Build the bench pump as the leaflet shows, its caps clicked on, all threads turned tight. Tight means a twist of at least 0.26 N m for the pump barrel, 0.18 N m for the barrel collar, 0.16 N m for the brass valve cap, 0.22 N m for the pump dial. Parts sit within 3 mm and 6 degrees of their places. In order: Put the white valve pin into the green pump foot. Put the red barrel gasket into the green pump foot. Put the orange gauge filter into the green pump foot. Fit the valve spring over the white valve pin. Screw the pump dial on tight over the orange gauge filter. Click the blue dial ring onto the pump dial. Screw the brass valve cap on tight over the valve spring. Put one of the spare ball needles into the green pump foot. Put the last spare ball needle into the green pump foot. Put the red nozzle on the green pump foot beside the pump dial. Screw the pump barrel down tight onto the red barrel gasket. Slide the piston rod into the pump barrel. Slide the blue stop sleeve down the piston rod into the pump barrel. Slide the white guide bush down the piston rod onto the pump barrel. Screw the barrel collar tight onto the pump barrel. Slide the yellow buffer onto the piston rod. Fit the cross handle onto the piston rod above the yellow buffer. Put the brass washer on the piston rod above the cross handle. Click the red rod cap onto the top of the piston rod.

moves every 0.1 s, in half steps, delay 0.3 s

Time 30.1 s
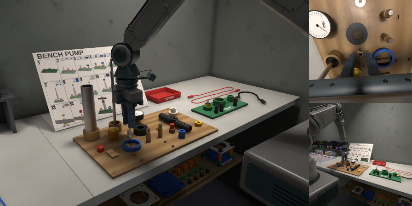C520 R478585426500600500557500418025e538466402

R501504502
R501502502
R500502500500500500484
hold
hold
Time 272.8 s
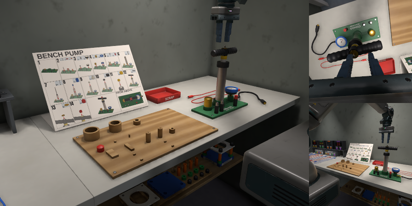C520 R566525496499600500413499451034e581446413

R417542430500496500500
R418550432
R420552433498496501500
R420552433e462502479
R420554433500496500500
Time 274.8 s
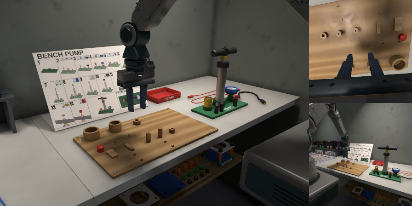C520 R485571427500600500418499443034e540455388

R422550437498496501500
R437542447
R453532461
R475516477501500502500
R491506491
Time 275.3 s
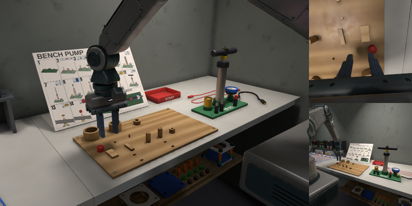C520 R463586408500600499420499440034e526469381

hold
hold
hold
R500516500
R503532501500498500500
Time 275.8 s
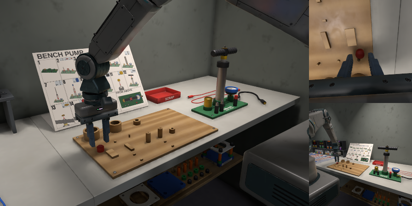C520 R458589404500600499420499440034e522474378

R503532501
R500518500
hold
hold
R500500500500500500476
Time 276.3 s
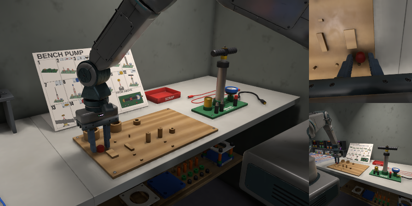C520 R458594404500600499421499439034e520477379

hold
hold
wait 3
R507474505
R515448512
R540434533500502500500
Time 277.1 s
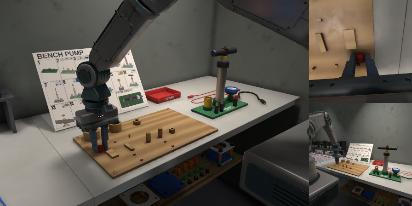C520 R458595404500600499421499439021e520478379

R565442552500504500500e542442516
R579448565
R582448568500504500500
R582448568
R581448566499504498500
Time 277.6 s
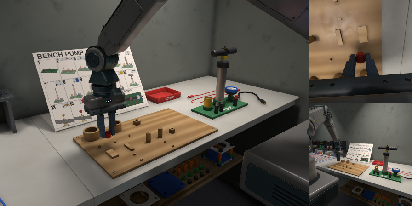C520 R465584410499600499420499440021e527468381

R580448567
R580448567499504498500
R580448567
R581448566502504499500
R581448566
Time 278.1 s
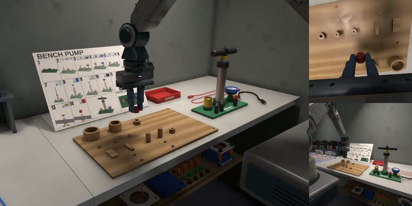C520 R484572426499600499418499442021e541455388

R580448567500504500500
R580450567
R580450567500504500500
R581448566
R580448567500504500500
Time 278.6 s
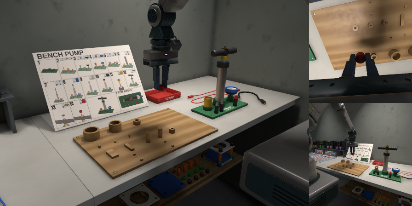C520 R506557445499600500417499445021e555446393

R581448569500504500500
R580448567
R580448567499504498500
R580448567
R580450567502504499500
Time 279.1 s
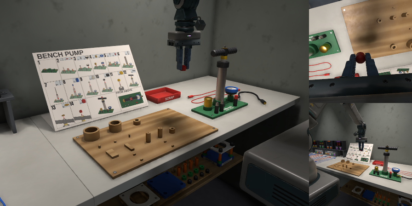C520 R526544463499600500415499447021e567441397

R581452566502504499500
R582456568
R584468571500502500500
R588480574
R588492569
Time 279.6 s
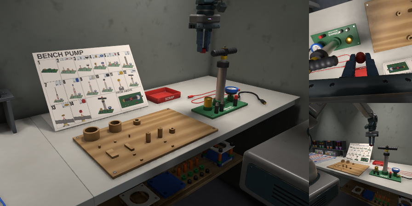C520 R547530480499600500413499450021e575441402

R575498558
R553500542e509520531
R529500521
R508500507
hold
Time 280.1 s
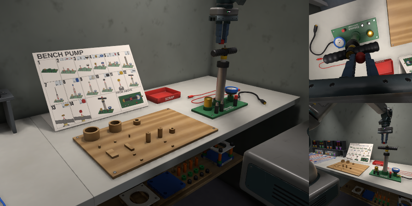C520 R568526498499600500413499451021e582446413

hold
hold
R500506500
R500512500
R498514501
R498510501
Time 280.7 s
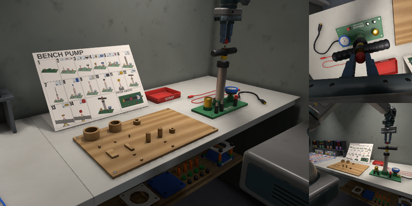C520 R572526501499600500413499451021e582448415

R500506500
hold
hold
hold
R500508500
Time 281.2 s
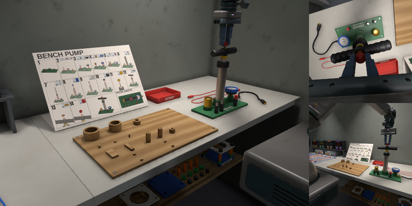C520 R571528501499600500413499451021e582448416

R500516500
R500520500
R500520500
R500528500
R500534500
R500536500
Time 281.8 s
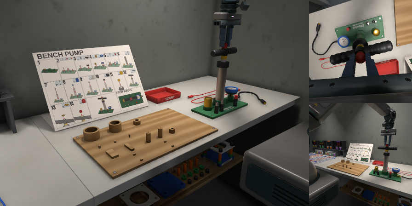C520 R572530501499600501413499451021e582448416

hold
hold
hold
R500524500
R500516500
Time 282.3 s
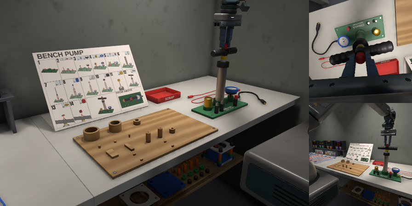C520 R572531501499600502413500450021e582448416

R500508500
R499500498
R499494498
R500486500
R500486500
